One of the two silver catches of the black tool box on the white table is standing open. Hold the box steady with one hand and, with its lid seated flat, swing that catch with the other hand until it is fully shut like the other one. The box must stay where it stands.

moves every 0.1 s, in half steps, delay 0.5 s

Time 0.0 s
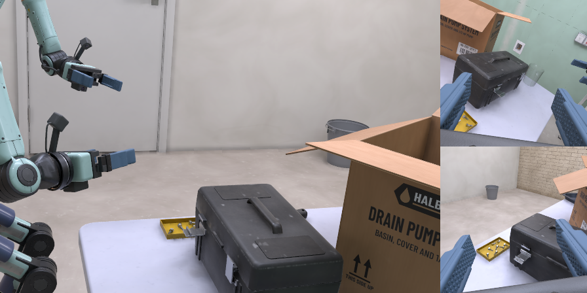C519 R456598515555507583581473448094e391534497 L432589629576507435437478425094e353518670

hold
R505500503500504500500 L506504493502502500500
R515502507500508502500 L514510483503504503500
R531504515499516504500 L526520467506506508500
R550504522497524505488 L538530451510508510488
R565506529498532510500 L549540435513510513500
R575508533497536512477 L556546424517510514488
R580508536499538514500 L559552419519508515500
R584510537498538516488 L558554415519506515489
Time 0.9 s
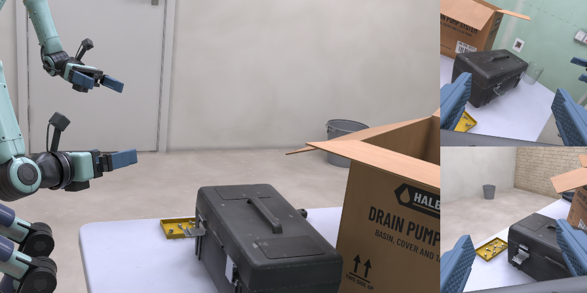C519 R458598516558507581580474446094e391533498 L433590627575509434437479426094e354518670

R586512538498538518500 L557558412519504515500
R587512542498536520488 L554560414521502515488
R587512542499534522500 L552560413521500515500
R588514544501530525488 L552560415521496515488
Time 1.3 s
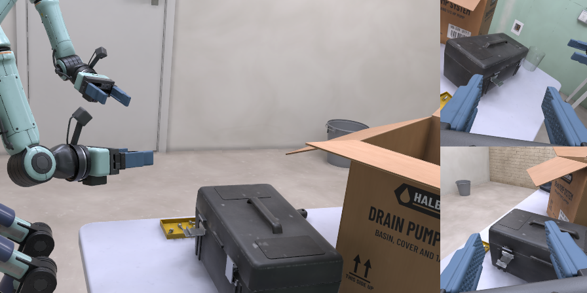C519 R470599521572512568569477431071e392530502 L442598615569521431434480428070e363521668

R590516545500528527500 L550562415521494515500
R592518547500526529488 L547564416521492515488
R590518547497524530500 L545566418522490513500
R589520549497522532489 L545566420522488513489e542522370
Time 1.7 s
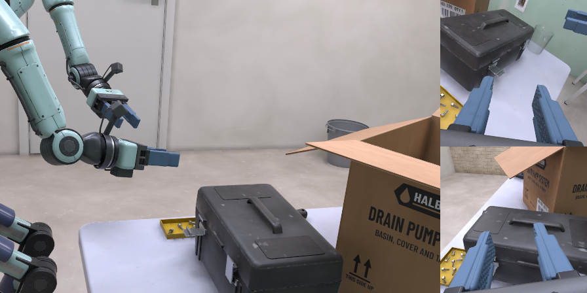C519 R486601528584522550553484417047e395527509 L453608599565536432433483427047e376526662

R588524548496518534500 L545568420519484515500e526522346
R585530550498514536488 L544568422519482515488e513528331
R583534549496512538500 L543568426520480513500e499540330
R582536547494508538500e576562544 L542566430520478513500e491552338
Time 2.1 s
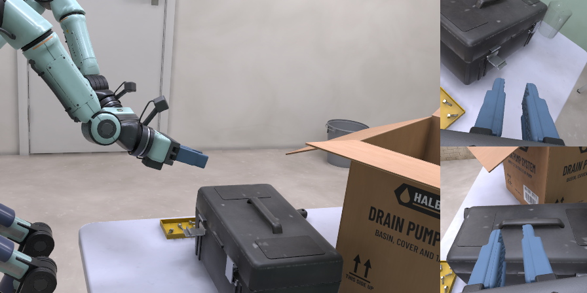C519 R503604537586537535540492409023e400528512 L462620583562550440437486423023e388531650

R576540544490506537500e576578537 L541566437518476512500e489566358
R567546531490504535500e574590535 L541562444516476512500e491572383
R550550526491502529500e563588539 L536558457514480511500e497572413
R535548518492500525500 L532548468512482509500
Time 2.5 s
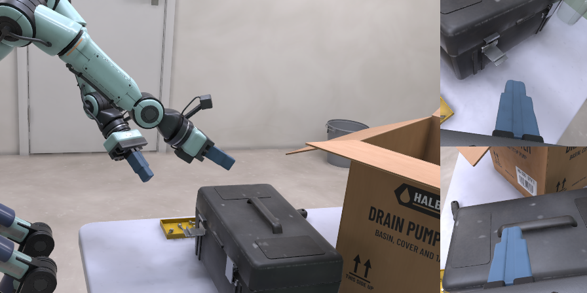C519 R519609546579556525531499405000e410534517 L470633568562563453446491417000e394536624

R520540511494500519500 L524536483509486506500
R511528505495500513500 L517524489505490505500
R503518503 L511516498503494503500
L506508499
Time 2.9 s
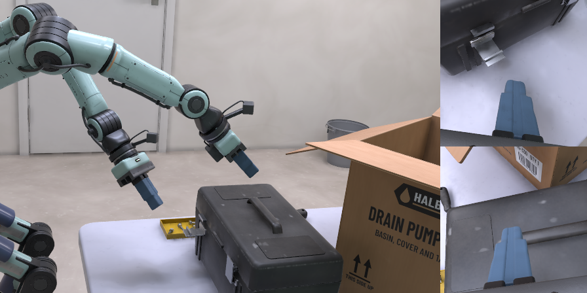C519 R532617554564574519528500404000e424547525 L478645556562572469458497409000e393547598

R500502498
hold
hold
R502500500
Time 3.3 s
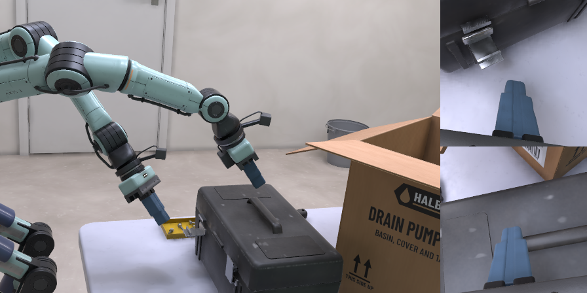C519 R536624556555582517528500404000e431559531 L482652552560577478466500406000e394558591

R509506504 L507510504
R519514508 L517522506
R528530510 L526542510
R530540511 L531554509
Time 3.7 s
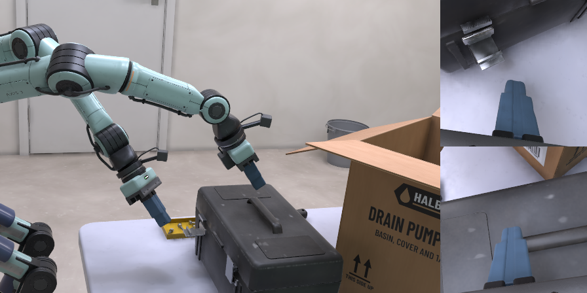C519 R536624556555582516528500404000e432560531 L482652552561577479467500406000e395559590

R523546507 L533562509
R513544505 L533558509
R506538501 L530544511
R500532500 L525526508
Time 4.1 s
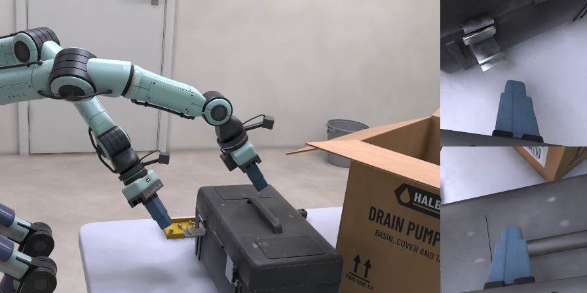C519 R538626557555582516528500404000e433563532 L484655553560577479466500406000e396561591

R498524498 L517504506
R497526497 L510486502
L506470501
L504458501
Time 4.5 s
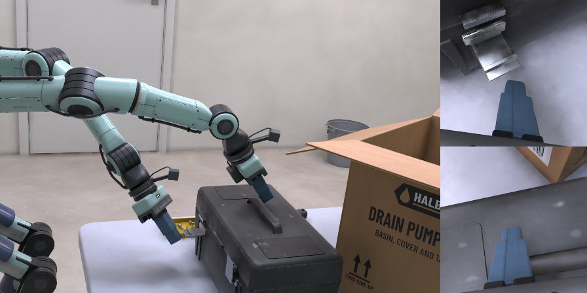C519 R542634558555582516528500404000e436573537 L490665555560577479466500406000e401573594

L504450501
R497528497 L508448502
L512454503
L516460504
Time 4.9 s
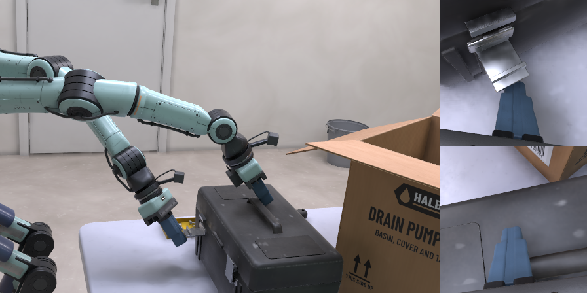C519 R542635558557581517528500404000e436574537 L493666556561577479467500406000e403578597

L520468504
L523476505
R495528497 L523482505
R493530496 L523486507
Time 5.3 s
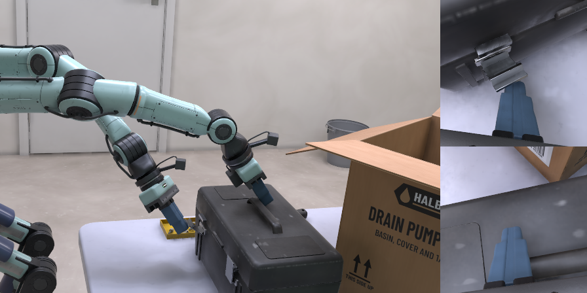C519 R542635558557581517528500404000e436574537 L493657556561577479466500406000e403571598

R487532495 L523494509
R479534493 L526496512
R476536490 L529496515
R474538490 L527496516
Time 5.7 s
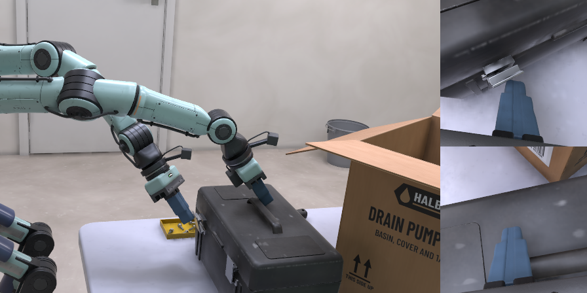C519 R542635558557581517528500404000e436574536 L497651557561577479467500406000e404570601

R472538490 L527496516
hold
hold
hold
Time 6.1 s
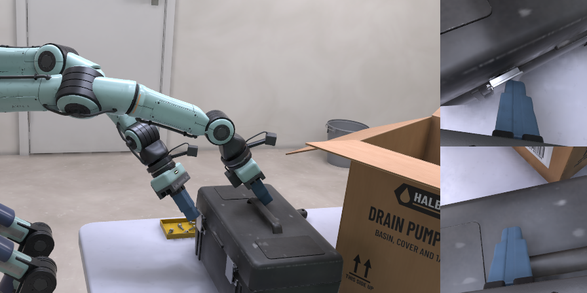C519 R542635558559579517528500404000e436572535 L499650558559577478466500406000e406572604

R481536494 L520498511
R487532495 L513498505
R494528499 L504500501
R500522500 L497500497
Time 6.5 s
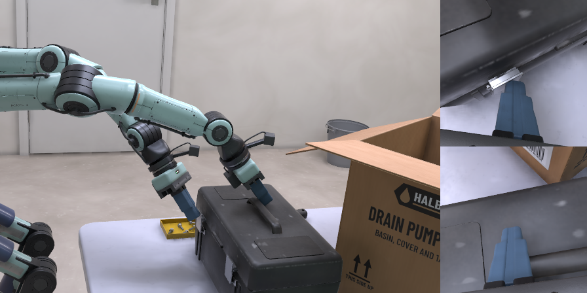C519 R541635558560578517528499404000e435571534 L499650558558578477465499406000e406573605

R500508500 L485500495
R497490497 L473498492
R487462493 L451494489
R478430487500500502533 L434488491500500500533
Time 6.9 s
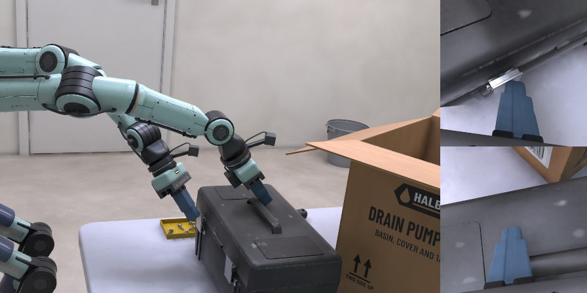C519 R541635558558579517528500404000e436572535 L499650558559578478465499406000e406573605

R470416479 L424478499
R465420474500500500540 L426470508500500500540
R460426467500498500533 L432462518500500500538
R457430462500500500540 L439456523500498500540
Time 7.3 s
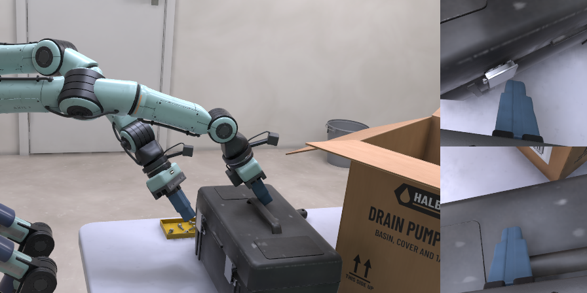C519 R541635558555582516528500404000e436573536 L496650557560577479466500406000e404569603

R459442462500500500528 L451458526500498500528
R466456468 L462464522
R477472474 L476476517
R485482484 L485484511
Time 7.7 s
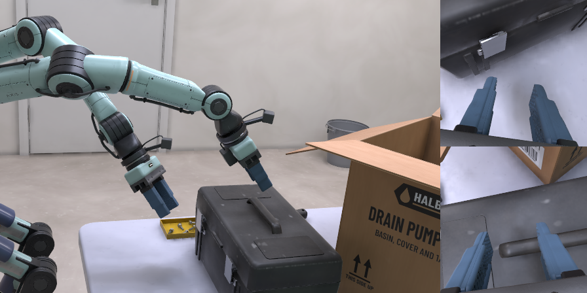C519 R536620554555582516528500404065e432561531 L483645557561576478466500406055e396554596

R492492492 L493492505
Re498494502 L497498503
hold
hold
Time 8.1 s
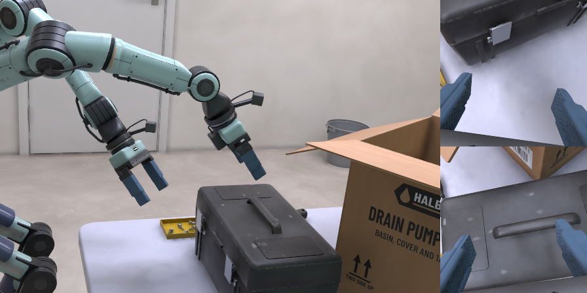C519 R529610547556582516528500404094e424549524 L474638561561576479467500406094e387542594

L500500500
hold
hold
hold
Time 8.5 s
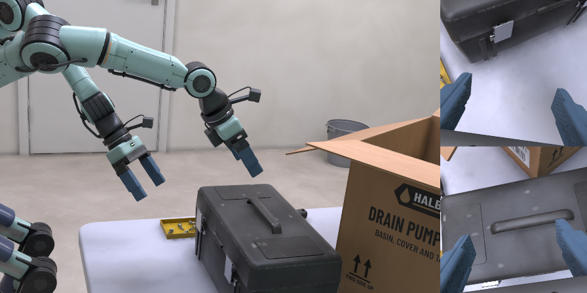C519 R527608546555582516528500404094e422546522 L472636562561576479467500406094e386540594

hold
hold
hold
hold
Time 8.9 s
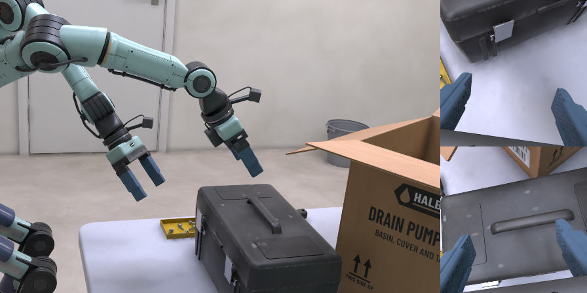C519 R527608546555582516528500404094e422546522 L472636562561576479467500406094e386540594

hold
hold
hold
hold
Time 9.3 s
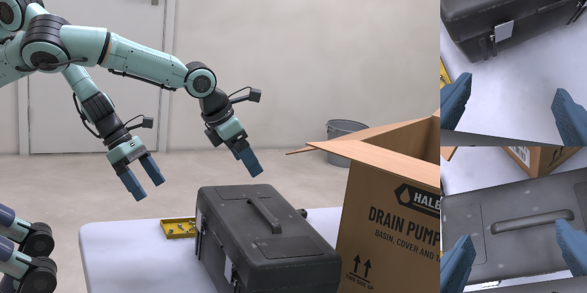C519 R527608546555582516528500404094e422546522 L472636562561576479467500406094e386540594

done
